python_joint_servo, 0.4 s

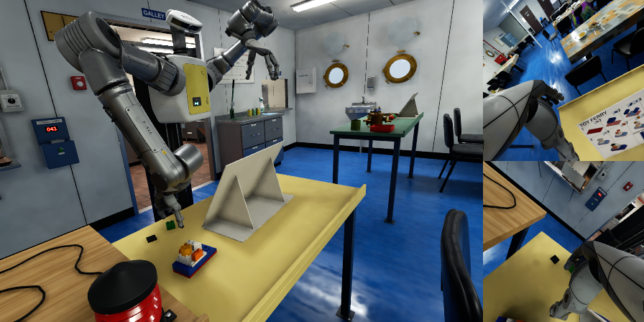R joints 61 92 -123 102 -62 57 18, 231 -492 115, -1 3 -100, -92 38 2, 49, tips 11 2 134, 16 88 130, 7 47 80, -11 43 71. L joints 122 44 -81 114 -86 79 -95, 432 -42 542, -9 5 -99, -97 21 10, 104, tips 9 10 133, 25 -112 135, 6 -113 135, -11 -113 131. Torso joints 817. Base. Camera 683 -1054 477, -32 91 -27, 95 31 -8
right.servo_j([1.060, 1.601, -2.153, 1.773, -1.079, 0.990, 0.315])
right.gripper.move(0.049)
right.move_thumb(0.011, 0.002, 0.134)
right.move_index(0.016, 0.088, 0.130)
right.move_middle(0.007, 0.047, 0.080)
right.move_ring(-0.011, 0.043, 0.071)
left.servo_j([2.127, 0.771, -1.409, 1.992, -1.509, 1.373, -1.657])
left.gripper.move(0.104)
left.move_thumb(0.009, 0.010, 0.133)
left.move_index(0.025, -0.112, 0.135)
left.move_middle(0.006, -0.113, 0.135)
left.move_ring(-0.011, -0.113, 0.131)
torso.move(0.817)
base.move(0.000, 0.000, 0.000)

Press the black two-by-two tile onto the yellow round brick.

right.servo_j([0.836, 1.638, -2.178, 1.877, -1.008, 0.700, 0.305])
right.gripper.move(0.031)
right.move_thumb(0.015, 0.018, 0.123)
right.move_index(0.017, 0.079, 0.123)
right.move_middle(0.007, 0.048, 0.079)
left.servo_j([2.125, 0.771, -1.410, 1.991, -1.510, 1.372, -1.658])
